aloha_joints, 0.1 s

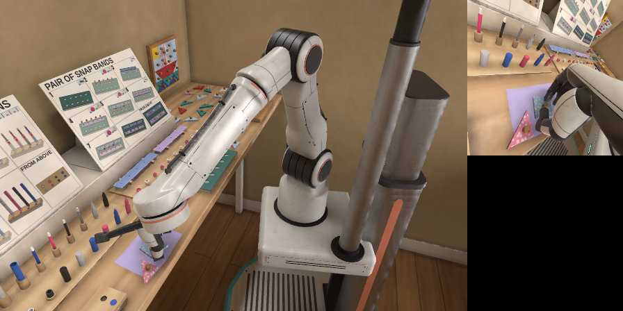R joints -52 14 110 -65 93 101, 447 267 6, 2 -5 -100, 48 -87 5, 5, tips 24 48 154, 25 86 157, 9 61 105, -14 58 93, -31 56 84. Torso joints 390. Base. Camera 179 801 640, 10 -84 -54, -99 -12 0
[-0.912, 0.242, 1.914, -1.132, 1.624, 1.755, 0.03, 0.024, 0.048, 0.154, 0.025, 0.086, 0.157, 0.009, 0.061, 0.105, -0.014, 0.058, 0.093, -0.031, 0.056, 0.084, 0.390, 0.000, 0.000, 0.000]

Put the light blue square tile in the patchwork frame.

[-0.912, 0.243, 1.914, -1.132, 1.624, 1.756, 0.00, 0.025, 0.053, 0.154, 0.026, 0.081, 0.157, 0.009, 0.061, 0.105, -0.014, 0.058, 0.092, -0.030, 0.056, 0.084, 0.390, 0.000, 0.000, 0.000]
